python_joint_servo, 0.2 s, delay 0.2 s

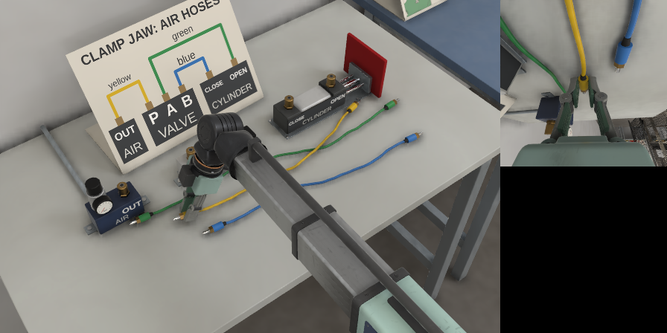R joints 32 86 141 174 22 -83 -84, 763 -350 31, 26 28 -92, -75 66 -1, 15. Torso joints 660. Base. Camera 275 304 1097, 30 -58 -76, -91 -42 -3
arm.servo_j([0.565, 1.508, 0.141, 0.174, 0.392, -1.444, -1.460])
arm.gripper.move(0.015)
torso.move(0.660)
base.move(0.000, 0.000, 0.000)

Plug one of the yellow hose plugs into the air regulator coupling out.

arm.servo_j([0.562, 1.598, 0.132, 0.165, 0.352, -1.372, -1.685])
arm.gripper.move(0.000)
